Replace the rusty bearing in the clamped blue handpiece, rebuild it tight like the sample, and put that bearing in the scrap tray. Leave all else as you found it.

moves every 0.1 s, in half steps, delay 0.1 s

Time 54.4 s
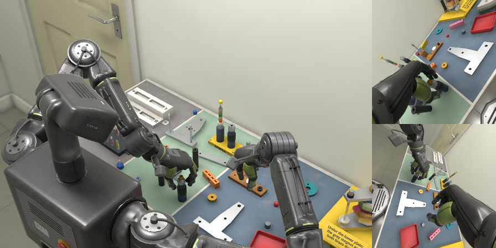C539 R532731474500600500461500592016t515525625i515568626m506543574r490540566l479539560e551709384 L489764506502600503408503462032t515477624i523430625m506429625r490459565l478461559e423680550

L496488499
L498474499r500501501
L497450501
L497430503t500495500i500504500m500505500
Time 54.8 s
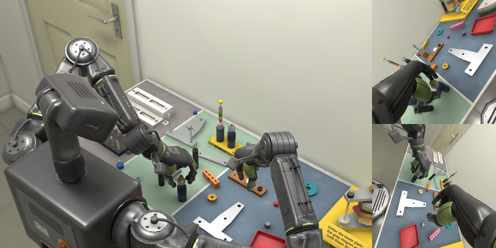C539 R532731474500600500461500592016t515525625i515568626m506543574r490540566l479539560e551709384 L489760506502600503408502461032t515477624i523430625m506429625r490460566l479461559e422678549

L491424516t500495499i500502499m500503499r500500499e451450491
L483432534t500496500i500504500m500504500r500499500e434460498
L474452563497500501500t500495499i500503500m500503499r500500499e416486513
L467476584t500500501i500502500m500501500r500500501e407508521
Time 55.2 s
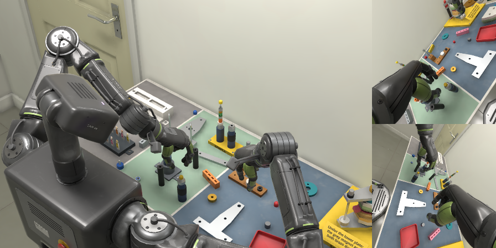C539 R532731474500600500461500592016t515525625i515568626m506543574r490540566l479539560e551709384 L487745511502600503408502462024t515472624i523433625m506433625r490460566l479461559e411669548

L462492595497500501500t500495499i500502499m500503499r500500499e407522521
L463498591497500501500t500502500i500499500m500499500r500500501e415526517
L468502576497500501500t500502500e431524512
L476508555i500499501m500499501e456520507
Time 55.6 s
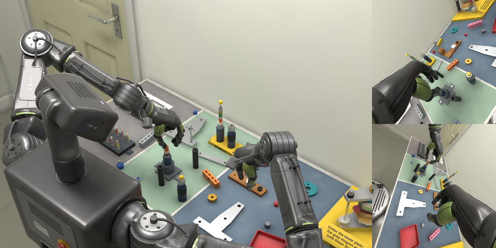C539 R532731474500600500461500592016t515525625i515568626m506543574r490540566l479539560e551709384 L480744531500600500408500461020t515470624i523435625m506435625r490460566l479461559e391672553

L485514533
L492518512
L495514503r500500499
hold
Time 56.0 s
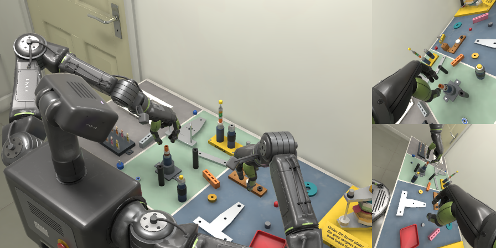C539 R532731474500600500461500592016t515525625i515568626m506543574r490540566l479539560e551709384 L477747537500600500408500462023t515472624i523434626m506434625r490460567l479461559e385676555

hold
hold
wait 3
L497500497501500496500
L495504494505500491500
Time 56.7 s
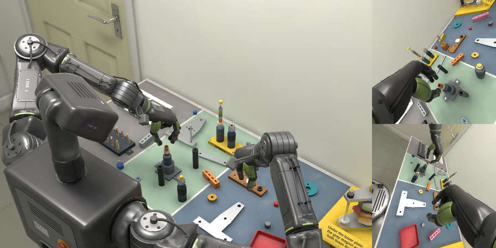C539 R532731474500600500461500592016t515525625i515568626m506543574r490540566l479539560e551709384 L477748537500600500408500461023t515473624i523434626m506434625r490460566l479461559e385677555

L494516492505500491500
L495524494502500492500
L497524497
L496518499
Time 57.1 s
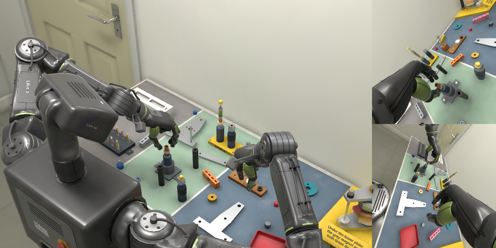C539 R532731474500600500461500592016t515525625i515568626m506543574r490540566l479539560e551709384 L477751536506600503408507462023t515473624i523434626m506434625r490460566l479461559e384680556

L498508499
hold
hold
Lt500496500i500506500m500505500
hold
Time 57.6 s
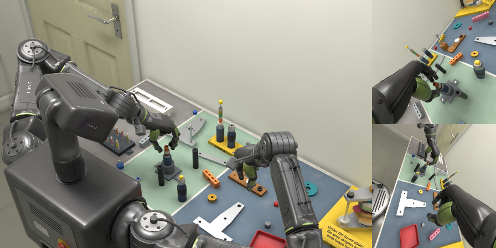C539 R532731474500600500461500592016t515525625i515568626m506543574r490540566l479539560e551709384 L477753536506600502408507462023t515473624i523434626m506434625r490460566l479461559e385682557

Lt500496500i500506500m500505500
Lt500496500i500506500m500505500
Lt500496500i500506500m500505500
Lt500496500i500506499m500501499
